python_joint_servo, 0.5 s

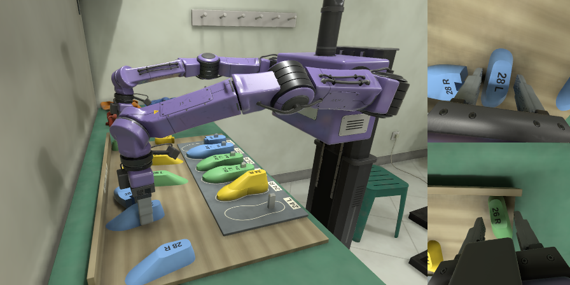R joints 96 23 70 38 -48 -87 27, 715 -280 893, 17 3 -98, 20 -98 0, 54. L joints 102 6 36 37 -14 -86 47, 675 187 856, -1 0 -100, -10 99 0, 58. Torso joints 695. Base. Camera 683 731 1249, -30 -87 -38, -95 32 1
right.servo_j([1.671, 0.401, 1.220, 0.662, -0.833, -1.520, 0.471])
right.gripper.move(0.054)
left.servo_j([1.776, 0.109, 0.632, 0.649, -0.244, -1.501, 0.824])
left.gripper.move(0.058)
torso.move(0.695)
base.move(0.000, 0.000, 0.000)

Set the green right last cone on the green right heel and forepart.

right.servo_j([1.669, 0.397, 1.221, 0.656, -0.832, -1.521, 0.469])
left.servo_j([1.761, 0.105, 0.628, 0.640, -0.247, -1.485, 0.814])
left.gripper.move(0.034)
